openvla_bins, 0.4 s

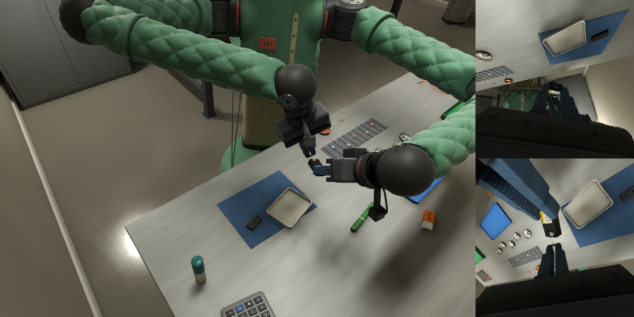R 175 -19 771, 31 59 75, -90 44 3, 4. L 198 28 720, -41 4 91, -91 -3 -41, 24. Camera 1496, -1 -70 -72

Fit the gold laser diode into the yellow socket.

129 132 125 128 129 129 9 128 128 128 128 128 128 0
